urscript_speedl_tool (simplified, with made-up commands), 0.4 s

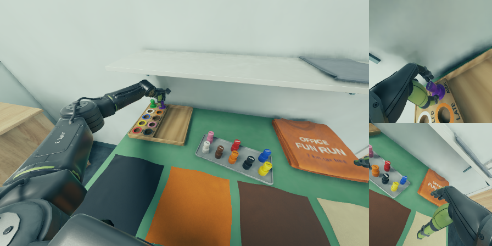R 441 287 111, 0 100 0, 31 0 95, 96, tips 15 -12 123, 21 106 124, 4 106 125, -13 107 122, -28 104 102. L -150 445 700, 4 98 21, -14 21 -97, 45, tips 15 -17 124, 23 -77 125, 7 -77 126, -10 -40 64, -22 -40 57. Base. Head 18 42. Camera 511, 0 67 74, 100 0 0

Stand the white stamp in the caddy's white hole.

right: speedl(in_tool([0.000, 0.000, 0.000, 0.00, 0.00, 0.00]), a=5)
right: rq_move(0)
right: set_thumb([0.000, 0.000, 0.000])
right: set_index([0.000, 0.000, 0.000])
right: set_middle([0.000, 0.000, 0.000])
right: set_ring([0.000, 0.000, 0.000])
right: set_little([0.000, 0.000, 0.000])
left: speedl(in_tool([0.000, -0.007, -0.034, 0.07, -0.01, -0.02]), a=5)
left: rq_move(134)
left: set_thumb([0.000, 0.000, 0.000])
left: set_index([0.000, 0.000, 0.000])
left: set_middle([0.000, 0.000, 0.000])
left: set_ring([0.000, 0.000, 0.004])
left: set_little([0.000, 0.000, 0.003])
set_base([0.000, 0.000, 0.000])
set_head([0.00, 0.00])
